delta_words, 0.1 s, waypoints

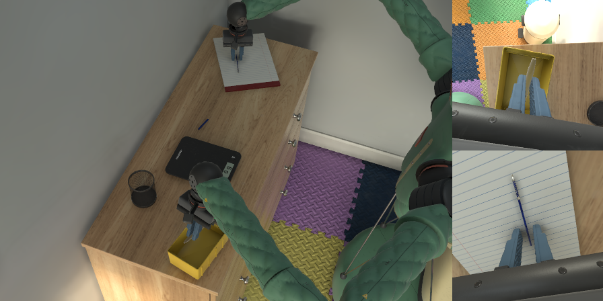R 68 1548 1664, 0 100 1, -100 0 -7, 18. L -69 1422 806, -18 95 -25, -81 0 59, 8. Camera 1569, 1 79 61, 100 -2 0

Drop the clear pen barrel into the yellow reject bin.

R up 20 tipaway 0 L away 1 tipaway 0 close 8
